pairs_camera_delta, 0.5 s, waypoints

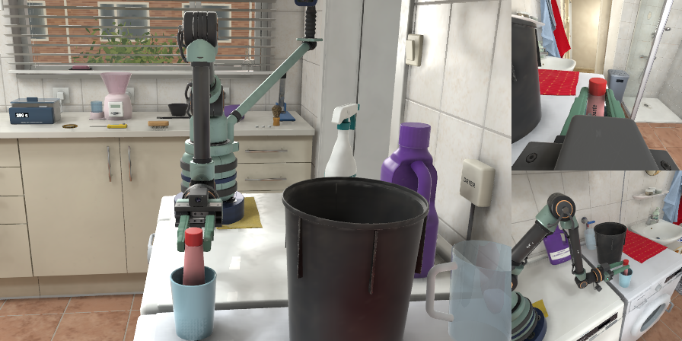R -95 113 810, 4 33 -94, -100 0 -4, 27. Camera 475, 1 -96 -28

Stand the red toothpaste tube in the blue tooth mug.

position x=+0 y=+24 z=+7 rotation rx=+0.2 ry=+0.0 rz=+0.0 grip=-5
